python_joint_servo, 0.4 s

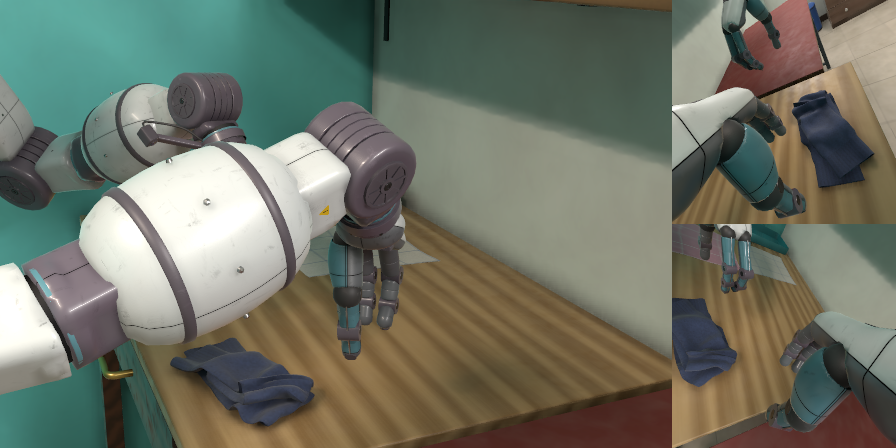R joints 21 45 -6 106 72 -78 -37, 586 -347 148, 0 2 -100, 59 81 1, 61, tips 21 17 153, 30 99 154, 6 99 154. L joints 34 22 -43 116 42 -79 -10, 513 -65 122, 1 0 -100, -42 91 0, 90, tips 21 -3 153, 30 -113 155, 5 -113 154. Torso joints 552. Base. Camera 288 -1158 543, 30 91 -30, 95 -31 1
right.servo_j([0.375, 0.791, -0.102, 1.847, 1.252, -1.353, -0.642])
right.gripper.move(0.061)
right.move_thumb(0.021, 0.017, 0.153)
right.move_index(0.030, 0.099, 0.154)
right.move_middle(0.006, 0.099, 0.154)
left.servo_j([0.599, 0.390, -0.751, 2.030, 0.732, -1.372, -0.181])
left.gripper.move(0.090)
left.move_thumb(0.021, -0.003, 0.153)
left.move_index(0.030, -0.113, 0.155)
left.move_middle(0.005, -0.113, 0.154)
torso.move(0.552)
base.move(0.000, 0.000, 0.000)

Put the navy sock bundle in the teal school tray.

right.servo_j([0.381, 0.797, -0.100, 1.849, 1.205, -1.345, -0.584])
right.gripper.move(0.062)
left.servo_j([0.602, 0.284, -0.846, 1.965, 0.668, -1.354, -0.210])
left.move_thumb(0.021, -0.002, 0.153)
left.move_index(0.030, -0.112, 0.155)
left.move_middle(0.005, -0.112, 0.154)
